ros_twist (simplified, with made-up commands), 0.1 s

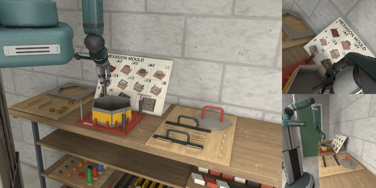R 315 385 197, 3 -1 -100, 54 84 0, 9, tips 15 34 124, 22 57 126, 4 57 125. Base. Camera 89 -681 553, 34 87 -35, 94 -35 3

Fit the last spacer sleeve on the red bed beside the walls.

twist: {linear: {x: -0.215, y: 0.054, z: -0.004}, angular: {x: 0.01, y: 0.12, z: 0.34}}
gripper: {position: 0.000}
thumb: {thumb_x: 0.000, thumb_y: 0.000, thumb_z: 0.000}
index: {index_x: 0.000, index_y: 0.000, index_z: 0.000}
middle: {middle_x: 0.000, middle_y: 0.000, middle_z: 0.000}
cmd_vel: {linear: {x: 0.000, y: 0.000}, angular: {z: 0.00}}
